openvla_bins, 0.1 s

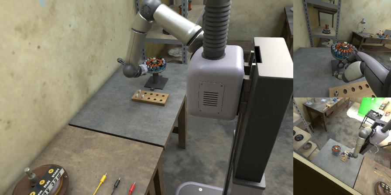R -46 -134 1236, -23 27 93, 82 -46 34, 8, tips 13 25 104, 13 54 105, 5 37 62, -8 33 56. Base. Camera 1586, -11 -79 -61

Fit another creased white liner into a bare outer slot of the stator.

127 136 130 128 151 148 25 128 128 128 128 128 128 128 128 128 128 128 128 128 128 128
